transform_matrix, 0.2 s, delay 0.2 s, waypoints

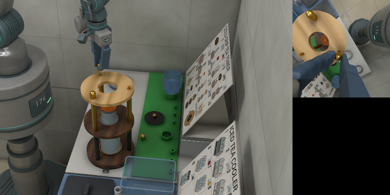R 436 8 362, 0 0 -100, -84 54 0, 18. Base. Camera 1070 -1076 1213, -30 72 -63, 92 40 2
matrix: -0.541 -0.841 0.001 0.436 -0.841 0.541 -0.001 0.008 0.000 -0.001 -1.000 0.362; gripper: 0.018
base: 0.000 0.000 0.000

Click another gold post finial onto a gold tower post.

matrix: -0.541 -0.841 0.001 0.436 -0.841 0.541 0.000 0.008 -0.001 -0.001 -1.000 0.356; gripper: 0.000
